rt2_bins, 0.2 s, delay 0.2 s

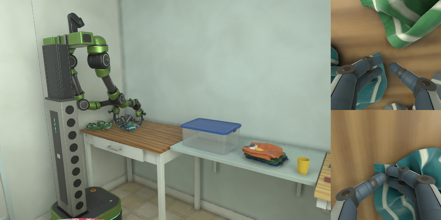R 653 14 795, 0 0 -100, -99 -12 0, 0, tips 0 -8 142, 12 9 144, -12 9 144. L 509 197 820, -1 -5 -100, 16 99 -5, 10, tips 0 14 146, 12 -13 147, -12 -13 147. Base. Camera -900 -1712 1400, 73 65 -20, 66 -75 -2

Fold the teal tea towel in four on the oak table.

0 128 128 128 128 128 128 239 128 133 127 128 125 127 128 124 127 128 128 128 128 128 128 235 128 128 128 128 128 128 128 128 128 128 128 128
